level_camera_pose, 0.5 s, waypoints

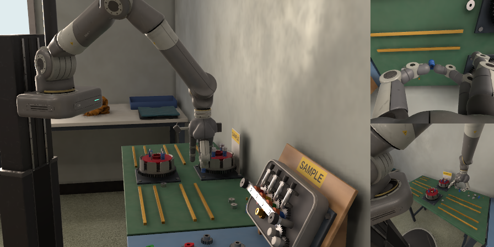R 61 483 1482, 1 100 -1, -7 1 100, 8, tips 0 -18 158, 30 100 174, 0 13 160, -30 100 173. Base. Camera 594, 0 22 98, 100 1 0
R515621621501600499493501600008t500500500i500500500m500500500r500500500 B500500500

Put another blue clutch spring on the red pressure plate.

R489611660501600500441500581000t500503498m500495498
